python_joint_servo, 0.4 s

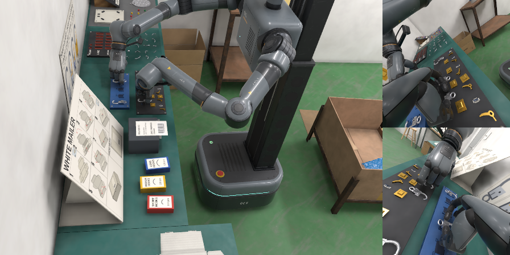R joints 67 33 -60 70 93 -59 -35, 660 -4 23, -1 -1 -100, 23 97 -1, 5, tips 18 31 107, 25 59 109, 6 44 64, -14 42 57. L joints 41 50 -39 102 87 -71 -39, 559 114 15, 0 2 -100, -11 99 2, 9, tips 17 -29 107, 25 -64 109, 6 -43 75, -13 -40 66. Torso joints 547. Camera 687 1324 1040, -20 -69 -69, -98 17 11
right.servo_j([1.178, 0.572, -1.054, 1.226, 1.628, -1.037, -0.617])
right.gripper.move(0.005)
right.move_thumb(0.018, 0.031, 0.107)
right.move_index(0.025, 0.059, 0.109)
right.move_middle(0.006, 0.044, 0.064)
right.move_ring(-0.014, 0.042, 0.057)
left.servo_j([0.720, 0.868, -0.689, 1.772, 1.515, -1.240, -0.684])
left.gripper.move(0.009)
left.move_thumb(0.017, -0.029, 0.107)
left.move_index(0.025, -0.064, 0.109)
left.move_middle(0.006, -0.043, 0.075)
left.move_ring(-0.013, -0.040, 0.066)
torso.move(0.547)

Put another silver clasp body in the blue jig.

right.servo_j([1.173, 0.556, -1.053, 1.203, 1.633, -1.038, -0.646])
right.gripper.move(0.000)
right.move_thumb(0.019, 0.036, 0.105)
right.move_index(0.025, 0.053, 0.106)
right.move_ring(-0.013, 0.042, 0.057)
left.servo_j([0.716, 0.864, -0.694, 1.765, 1.510, -1.234, -0.690])
